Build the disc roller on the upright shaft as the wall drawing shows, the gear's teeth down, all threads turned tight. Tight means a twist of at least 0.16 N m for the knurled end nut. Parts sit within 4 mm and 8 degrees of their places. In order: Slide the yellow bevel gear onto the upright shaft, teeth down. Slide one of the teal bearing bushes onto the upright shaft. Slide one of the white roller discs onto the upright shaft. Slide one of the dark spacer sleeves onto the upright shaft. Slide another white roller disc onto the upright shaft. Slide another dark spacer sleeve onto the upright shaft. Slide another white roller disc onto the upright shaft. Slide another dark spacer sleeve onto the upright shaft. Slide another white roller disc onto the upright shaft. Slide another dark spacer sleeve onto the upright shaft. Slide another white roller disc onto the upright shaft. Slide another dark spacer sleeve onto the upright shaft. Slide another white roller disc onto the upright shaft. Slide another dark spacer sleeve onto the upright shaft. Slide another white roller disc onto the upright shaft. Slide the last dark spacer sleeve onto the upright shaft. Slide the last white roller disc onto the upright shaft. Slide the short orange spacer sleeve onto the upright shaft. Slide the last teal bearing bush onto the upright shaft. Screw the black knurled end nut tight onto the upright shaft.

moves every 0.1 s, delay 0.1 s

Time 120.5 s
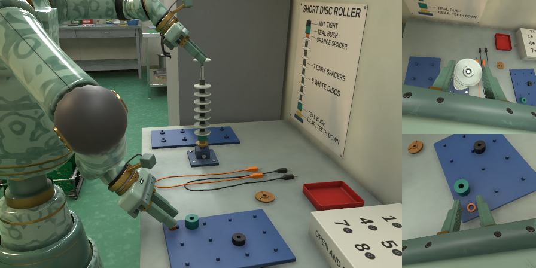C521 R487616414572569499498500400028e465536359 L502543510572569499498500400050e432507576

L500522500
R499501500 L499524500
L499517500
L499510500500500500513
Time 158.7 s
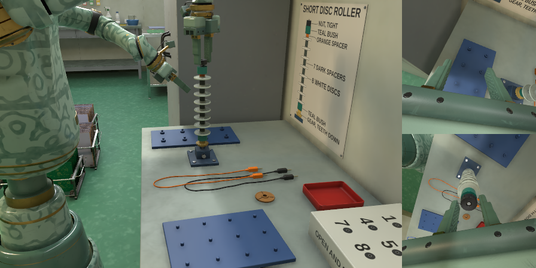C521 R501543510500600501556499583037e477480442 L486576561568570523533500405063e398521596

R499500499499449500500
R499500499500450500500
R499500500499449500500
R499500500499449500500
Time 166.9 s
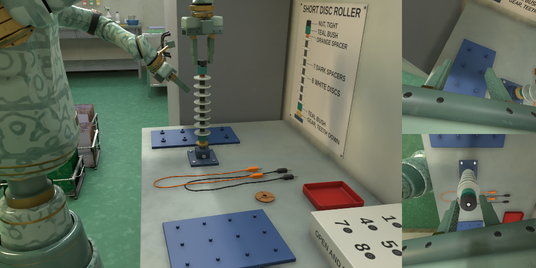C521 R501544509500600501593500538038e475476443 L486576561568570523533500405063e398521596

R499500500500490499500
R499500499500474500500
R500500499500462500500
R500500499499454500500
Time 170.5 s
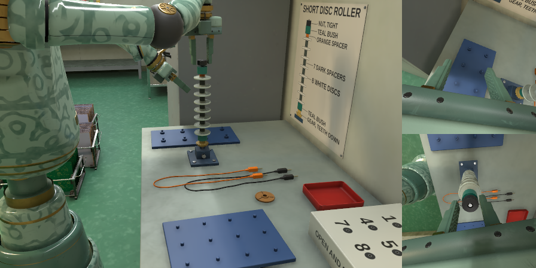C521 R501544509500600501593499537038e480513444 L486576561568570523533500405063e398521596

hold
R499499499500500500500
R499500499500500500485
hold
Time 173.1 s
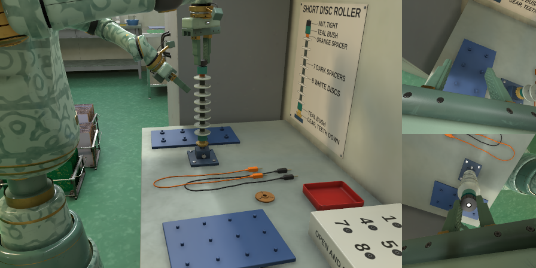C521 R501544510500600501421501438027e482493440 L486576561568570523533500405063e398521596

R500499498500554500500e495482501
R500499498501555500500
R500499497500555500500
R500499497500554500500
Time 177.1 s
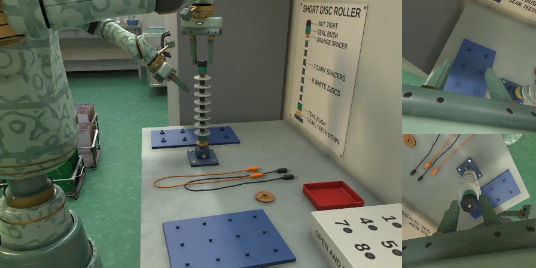C521 R501544509500600502401500517038e482496439 L486576561568570523533500405063e398520596

R499500500499450499500
R499500500500449499500
R499499500500450500500
R500500500499449500500
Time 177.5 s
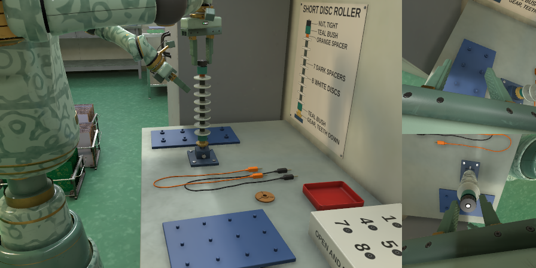C521 R501544509500600501418501442038e482501440 L486576561568570523533500405063e398520596

R499500500499449500500
R499500500499449500500
R499500500499449500500
R499500500500450500500
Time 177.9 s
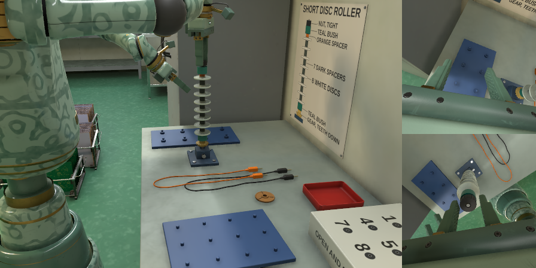C521 R501544509500600501483501402038e482507442 L486576561568570523533500405063e398520596

R500499500500449500500
R500499500500449500500
R499500500500449499500e500505502
R499500499500450499500e502500499
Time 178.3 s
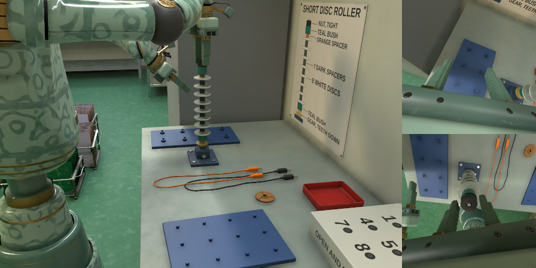C521 R501544510500600501557501418038e480511444 L486576561568570523533500405063e398520596

R500499499499449500500
R500499500499449500500e498502502
R499500500500449500500
R499499500500451500500
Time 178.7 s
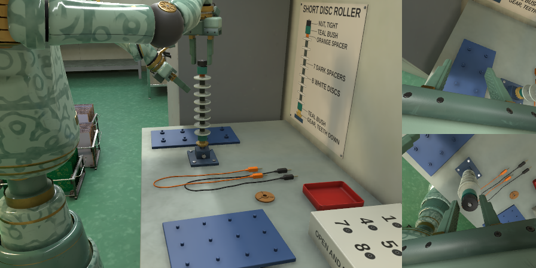C521 R501544510500600501598500481038e480512444 L486576561568570523533500405063e398521596

R499500500500459500500
R499500500500471500500
R499500500499484500500
hold
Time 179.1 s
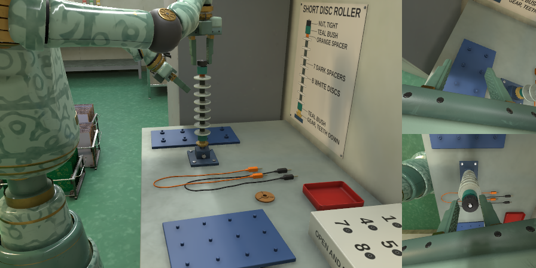C521 R501544510500600502591499541038e479516445 L486576561568570523533500405063e398521596

hold
R500500499500500500482
hold
hold
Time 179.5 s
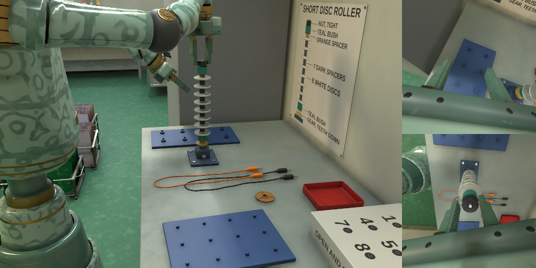C521 R502544509501600501589499545026e479516446 L486576561568570523533500405063e398521596

hold
R497499500500501500492
hold
hold
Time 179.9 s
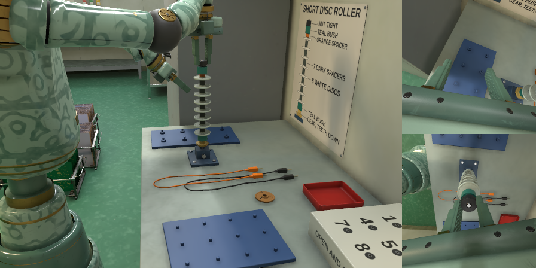C521 R502544509501600501589499545026e479516446 L486576561568570523533500405063e398521596

R497499500501516500500
R497500500501534500500
R498500500501545500500
R498500500501552500500
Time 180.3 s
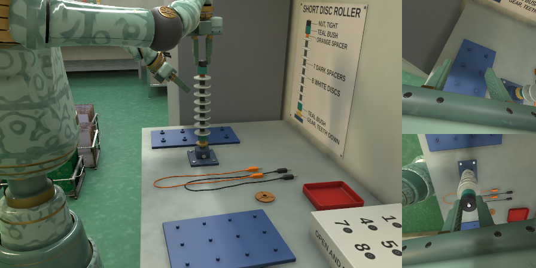C521 R502544509501600501598499522026e480514445 L486576561568570523533500405063e398521596

R498500500501554500500
R498500500501554500500
R498500500501555500500
R499500500501555500500
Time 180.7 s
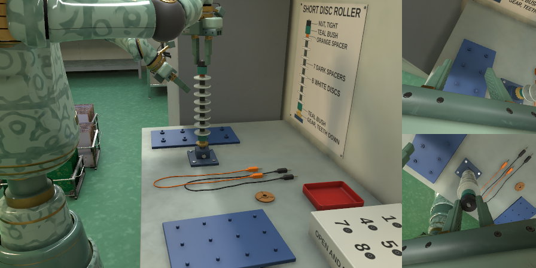C521 R502544509500600501584500445026e481508442 L486576561568570523533500405063e398521596

R499500499501556500500
R499500499501555500500
R499500499501554500500
R499500499501555500500
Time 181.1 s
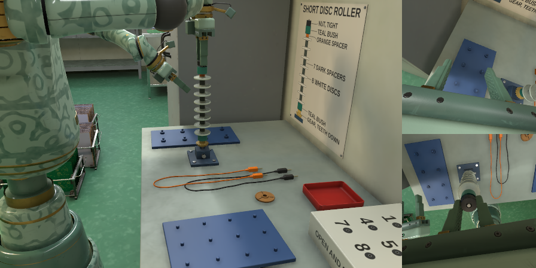C521 R501544510500600501516501401026e482502441 L486576561568570523533500405063e398521596

R499499499501555500500
R499499499501554500500
R500499499501554499500
R500499499501555499500
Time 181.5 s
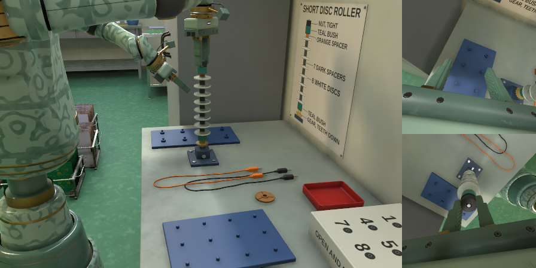C521 R501544510500600501438501421026e482497440 L486576561568570523533500405063e398521596

R500499498501555500500
R500499498501555499500
R500499498501554499500
R500499498501554499500
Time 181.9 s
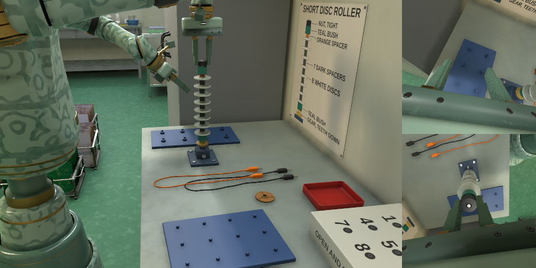C521 R501544510500600501400500493026e481491440 L486576561568570523533500405063e398521596

R500499498500554499500e495483502 Le500500500
R500499498500555500500
R500499498501553500500
R500499498501554499500
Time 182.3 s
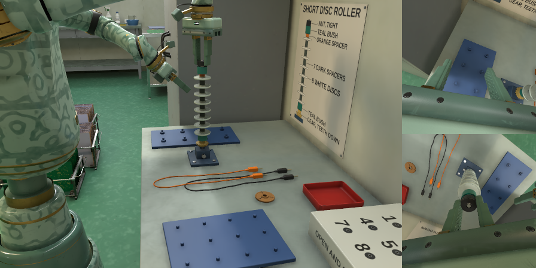C521 R501545510500600501428499570026e479485441 L486576561568570523533500405063e398521596

R500499498500554499500e497494500
R500499498501554500500e500498499
R500499498501555500500e500498499
R500499498501554500500
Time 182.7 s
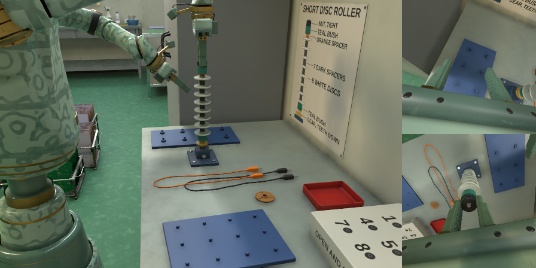C521 R501545510500600501502499600026e478482441 L486576561568570523533500405063e398521596

R500499498501553499500
R500499498501552499500
R500499498501542499500
R500499498501530499500
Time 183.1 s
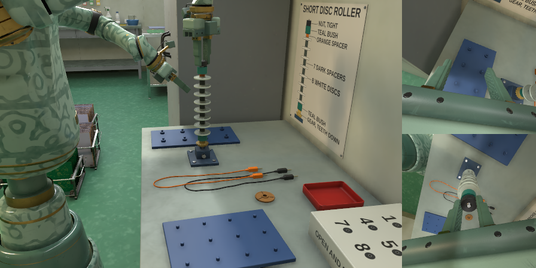C521 R501545510500600501574500567026e476478443 L486576561568570523533500405063e398521596

R499499499500493500500
hold
hold
hold
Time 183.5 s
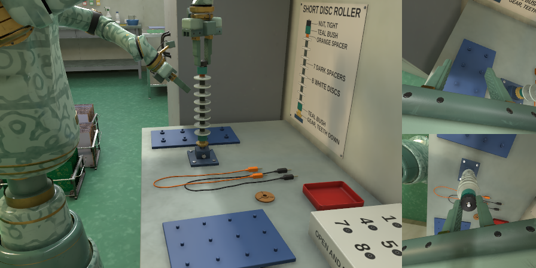C521 R501545510500600501580500560026e476478443 L486576561568570523533500405063e398521596

hold
R499499499500504500500
R499499499500510500500
R499499500500512500500
